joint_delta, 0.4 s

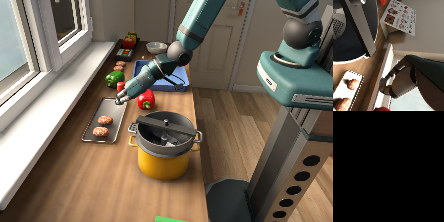R joints -20 39 116 -31 -59, 632 186 189, 64 -32 -70, 45 89 1, 8, tips 15 31 124, 15 63 125, 7 45 62. Torso joints 767. Base. Camera 472 816 583, 1 -83 -56, -100 -7 7

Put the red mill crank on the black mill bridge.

R430408639456497492t502518494i503484494m500500501 B500500500
